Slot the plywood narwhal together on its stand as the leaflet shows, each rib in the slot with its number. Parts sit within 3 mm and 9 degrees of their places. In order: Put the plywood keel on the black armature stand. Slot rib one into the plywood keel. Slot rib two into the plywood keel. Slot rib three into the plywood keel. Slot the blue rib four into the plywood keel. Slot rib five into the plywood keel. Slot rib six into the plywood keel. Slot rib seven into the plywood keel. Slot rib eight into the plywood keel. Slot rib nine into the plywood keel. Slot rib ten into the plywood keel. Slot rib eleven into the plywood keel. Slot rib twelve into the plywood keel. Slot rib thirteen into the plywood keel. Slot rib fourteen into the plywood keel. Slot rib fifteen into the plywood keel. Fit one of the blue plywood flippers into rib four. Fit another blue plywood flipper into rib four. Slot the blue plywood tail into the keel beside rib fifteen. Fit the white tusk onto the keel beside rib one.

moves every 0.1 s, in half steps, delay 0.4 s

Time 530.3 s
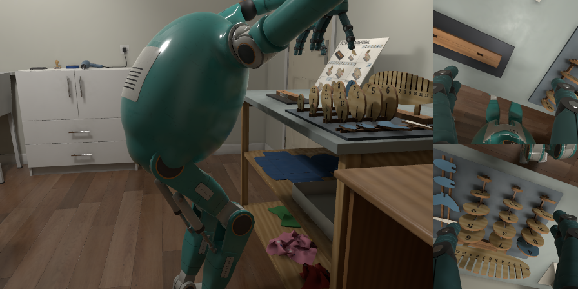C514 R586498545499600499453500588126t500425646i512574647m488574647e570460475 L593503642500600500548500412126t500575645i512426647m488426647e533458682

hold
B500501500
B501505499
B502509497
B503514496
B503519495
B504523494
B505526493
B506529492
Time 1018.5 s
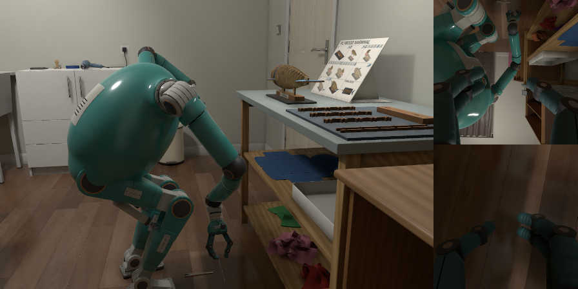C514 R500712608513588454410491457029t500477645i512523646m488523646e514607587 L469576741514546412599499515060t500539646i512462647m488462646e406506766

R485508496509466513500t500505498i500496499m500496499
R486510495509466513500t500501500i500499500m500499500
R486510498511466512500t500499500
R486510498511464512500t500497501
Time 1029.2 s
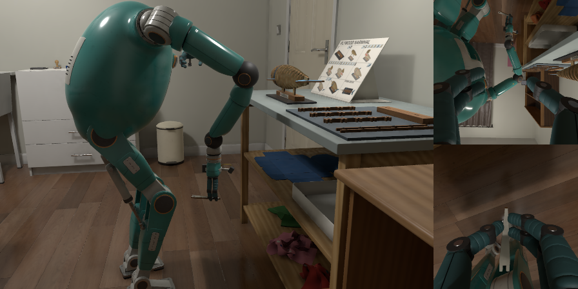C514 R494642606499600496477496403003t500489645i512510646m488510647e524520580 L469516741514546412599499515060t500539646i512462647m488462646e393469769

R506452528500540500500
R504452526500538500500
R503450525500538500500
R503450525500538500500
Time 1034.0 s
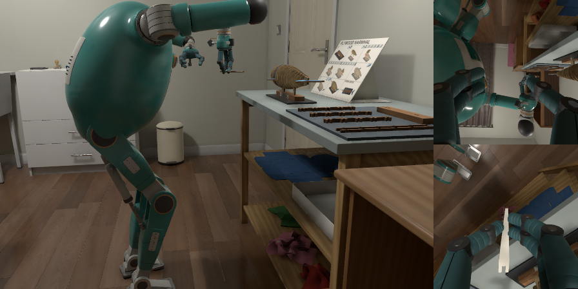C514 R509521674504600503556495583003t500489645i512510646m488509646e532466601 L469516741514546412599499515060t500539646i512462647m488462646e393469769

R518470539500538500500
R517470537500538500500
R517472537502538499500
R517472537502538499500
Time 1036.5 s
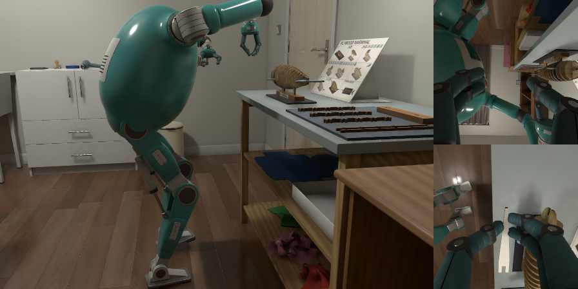C514 R547504730507600500597493523003t500489645i512510646m488509646e550456656 L496516776514546412599499515060t500539646i512462647m488462646e420469805

B530517501
B520511500
B509505500
hold
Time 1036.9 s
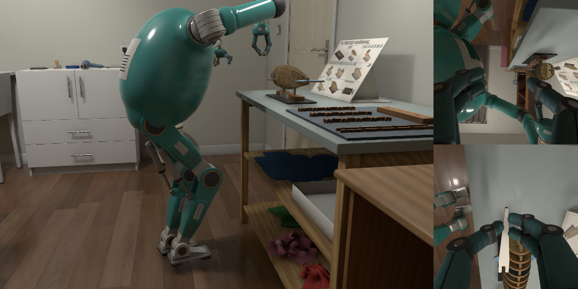C514 R561505749507600500597493523003t500489645i512510646m488509646e564456675 L511516795514546412599499515060t500539646i512462647m488462646e434469823

hold
hold
hold
hold
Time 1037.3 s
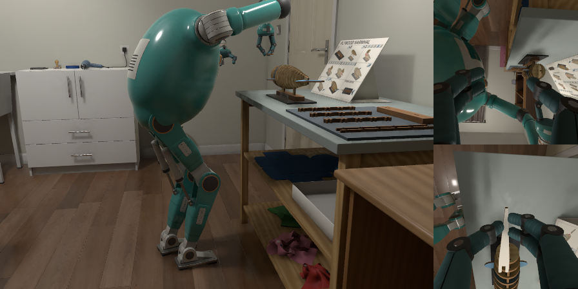C514 R565505754507600500597493523003t500489645i512510646m488509646e568456680 L515516800514546412599499515060t500539646i512462647m488462646e438469828

hold
hold
R504516502
R510534503
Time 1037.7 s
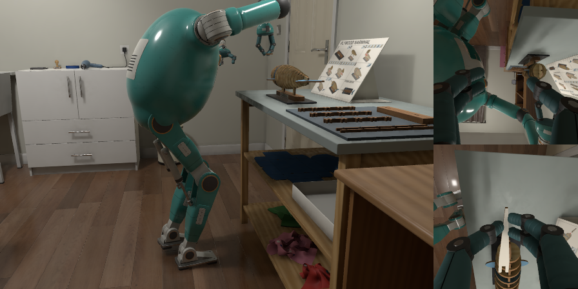C514 R565504753507600500597493523003t500489645i512510646m488509646e567456679 L514516799514546412599499515060t500539646i512462647m488462646e438469828

R515552504
R518564507500498503500
R516566505
R514560502
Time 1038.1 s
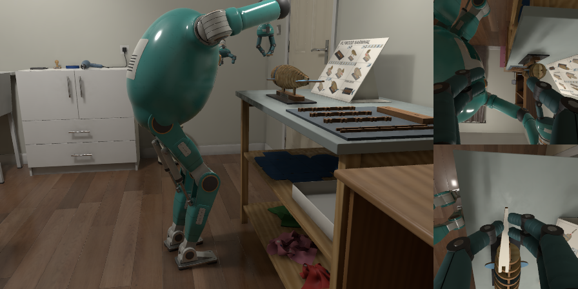C514 R565507754507600500597493523003t500489645i512510646m488509646e568457680 L514516799514546412599499515060t500539646i512462647m488462646e438469828

R509552499
R505544496
R502534496
R502524496e504508495
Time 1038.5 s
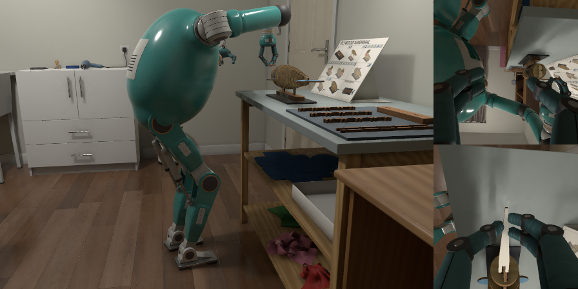C514 R569520755506600500597494524003t500489645i512510646m488509646e569464680 L514516799514546412599499515060t500539646i512462647m488462646e438469828

R502514499e502502499
Ri500493497m500492497e500498500
hold
hold
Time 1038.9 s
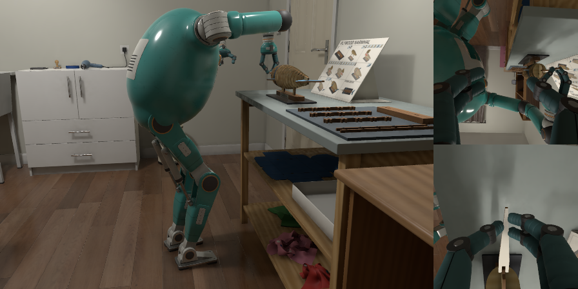C514 R570529754506600500597494524003t500489645i512510646m488509646e571470679 L514516799514546412599499515060t500539646i512462647m488462646e438469828

R501500494
R502500489502500499500
R502498486
R503498488503500500500
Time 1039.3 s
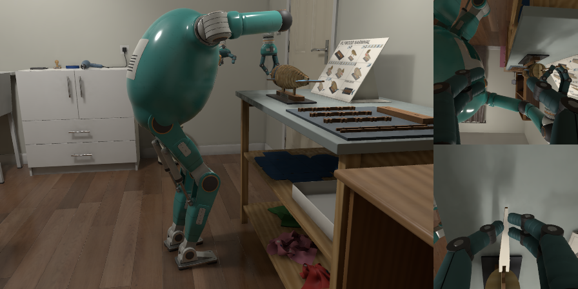C514 R570530754506600500597494524003t500489645i512510646m488510647e571470679 L514516799514546412599499515060t500539646i512462647m488462646e438469828

R502498489
R502500489
R502500489
R502500486
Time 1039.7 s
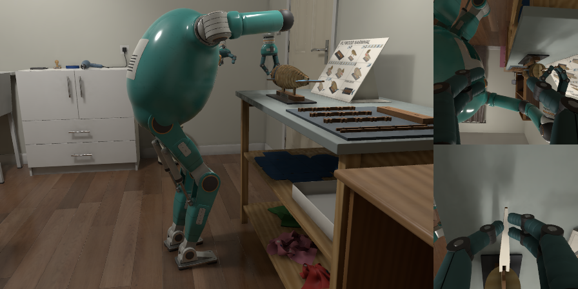C514 R570529752507600501597493524003t500489645i512510646m488510647e572470677 L514516799514546412599499515060t500539646i512462647m488462646e438469828

R502500486
R503500488
R501500492
hold
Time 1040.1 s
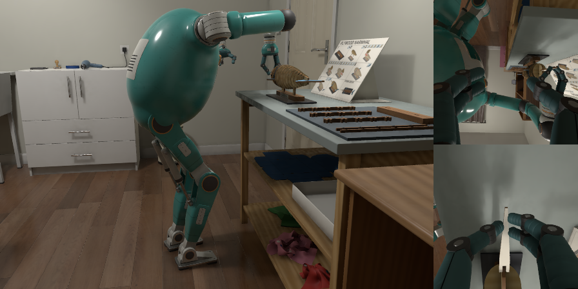C514 R570529749506600502597494524003t500489645i512510646m488510647e574470673 L514516799514546412599499515060t500539646i512462647m488462646e438469828

hold
hold
R501502492
R502502486
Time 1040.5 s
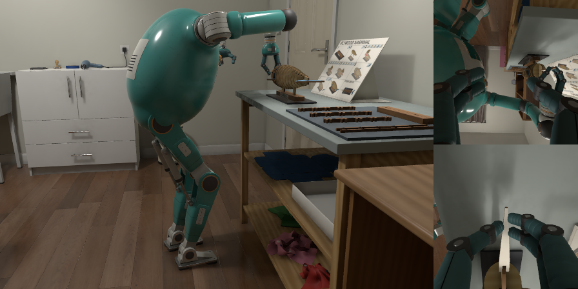C514 R571529748506600502597494524003t500489645i512510646m488510647e574470672 L514516799514546412599499515060t500539646i512462647m488462646e438469828

R503502483
R504500482
R504500482
R504502482
R503502483
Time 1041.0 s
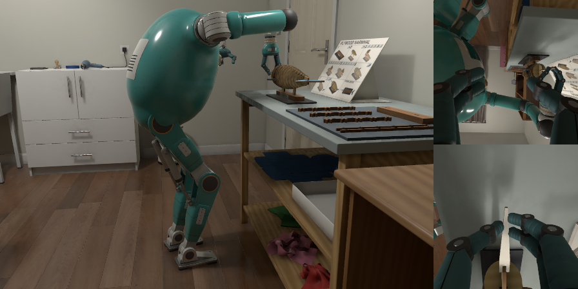C514 R571529746506600502597494524003t500489645i512510646m488510647e575470671 L514516799514546412599499515060t500539646i512462647m488462646e438469828

R504500485
hold
hold
hold
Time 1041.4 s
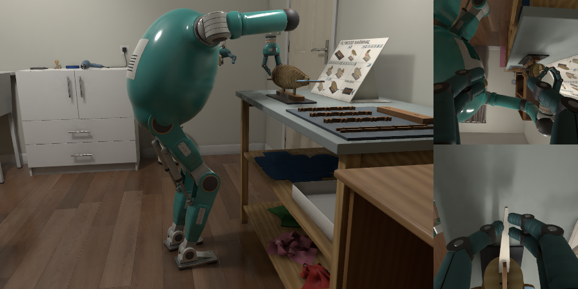C514 R571530742506600502597494524003t500489645i512510646m488510647e576470667 L514516799514546412599499515060t500539646i512462647m488462646e438469828

R500500500500500500500
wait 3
R500500500
hold
hold
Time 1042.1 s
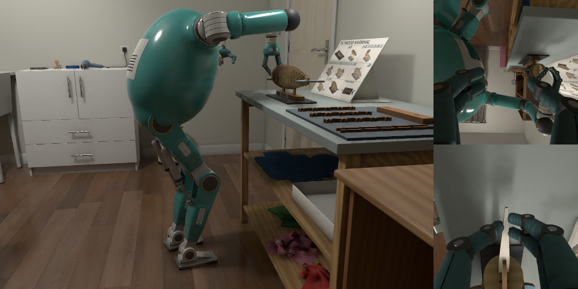C514 R572530742506600502597494524003t500489645i512510646m488510647e576470666 L514516799514546412599499515060t500539646i512462647m488462646e438469828

hold
Rt500507497i500495498m500494498
R500500497t500502499i500499499m500498499
R501500494499500498500t500499500i500501500m500501500
Rt500498500i500502500m500502500
Rt500497500i500503500m500503500
R500500500t500496500i500504500m500505500
Rt500493500i500506500m500507500
hold
Ri500504500
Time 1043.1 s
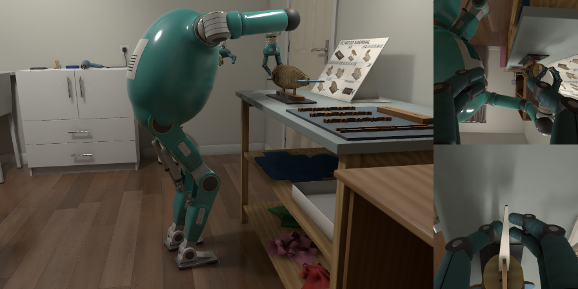C514 R572530741507600501597493524008t500487645i512512646m488512647e576470666 L514516799514546412599499515060t500539646i512462647m488462646e438469828

hold
Rt500495500i500505500m500505500
hold
hold
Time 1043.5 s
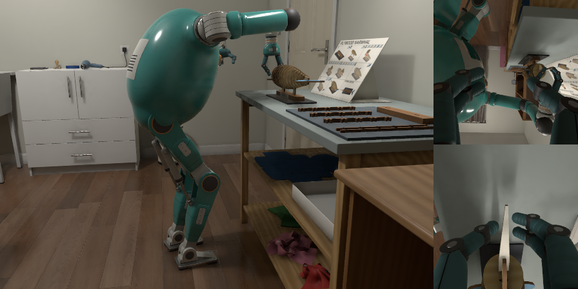C514 R572530741507600501597493524020t500481645i512517646m488518647e576470666 L514516799514546412599499515060t500539646i512462647m488462646e438469828

hold
R500500503t500497500i500504500m500504499
Rm500503499
Rm500503500
hold
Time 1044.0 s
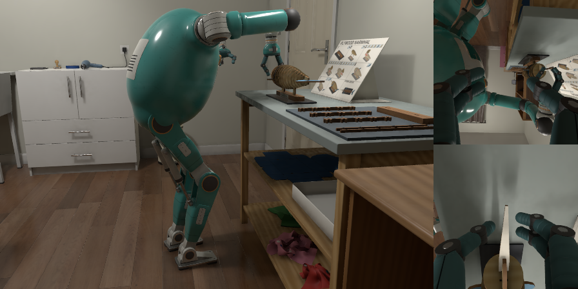C514 R572530741507600501597493524029t500476645i512522646m488523647e576470666 L514516799514546412599499515060t500539646i512462647m488462646e438469828

R500496500
R498482501
R500466503
R500448503
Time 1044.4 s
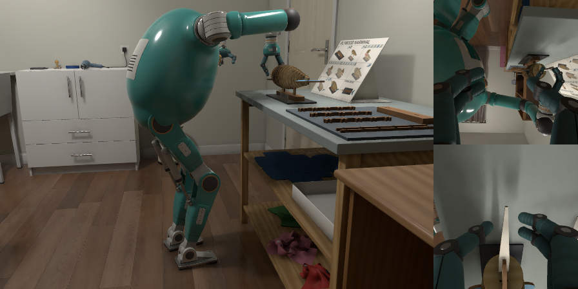C514 R572530742507600501597493524035t500473645i512526646m488526646e576470667 L514516799514546412599499515060t500539646i512462647m488462646e438469828

R500434503500498500500t500494500i500505500m500505500
R498416501500492500500t500493500i500507500m500507500
R496408491500488500500
R482412469500486500500e497450472
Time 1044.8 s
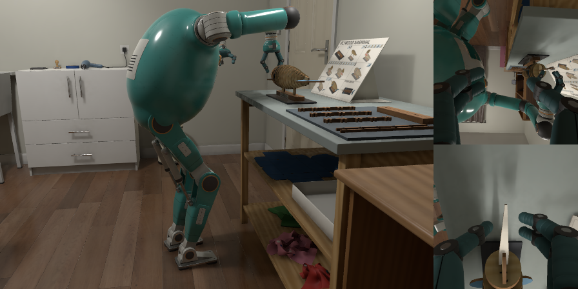C514 R571524742507600501597493524036t500473645i512526646m488526647e576468667 L514516799514546412599499515060t500539646i512462647m488462646e438469828

R467430445500486500500t500496500i500505500m500504500
R456454426498486501500t500494500i500506500m500505500
R452470417498488501500m500505500
R449480413498488501500
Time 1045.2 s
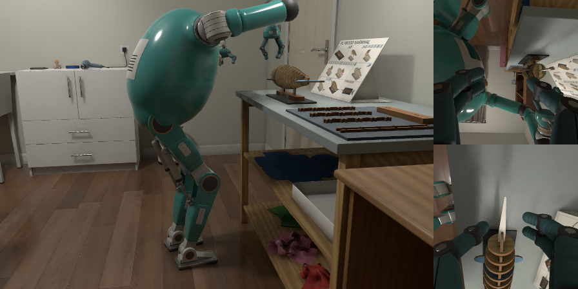C514 R570504740507600502595493531049t500467645i512532646m488533647e574457665 L514516799514546412599499515060t500539646i512462647m488462646e438469828

R448482412500488500500
R448482412500488500500
R449482413498488501500e497484431
R452484421498490501500e492482439
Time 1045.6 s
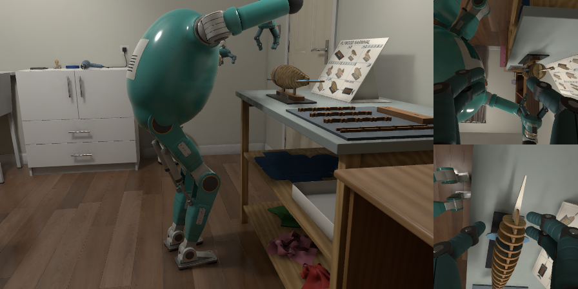C514 R561497725507600503592493539058t500462645i512537646m488537647e576453654 L514516799514546412599499515060t500539646i512462647m488462646e438469828

R458486432498492501500e491484447
R470492452498494501500
R483496473498496501500
R492498489
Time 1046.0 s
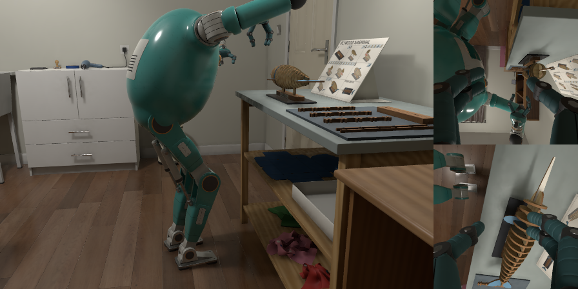C514 R550492706507600504588492547060t500461645i512538646m488538647e576450639 L514516799514546412599499515060t500539646i512462647m488462646e438469828

hold
hold
hold
hold
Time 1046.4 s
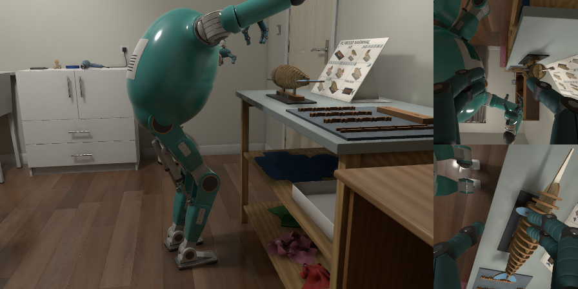C514 R544491697507600504586492551060t500461645i512538646m488538647e574448630 L514516799514546412599499515060t500539646i512462647m488462646e438469828

hold
hold
hold
hold
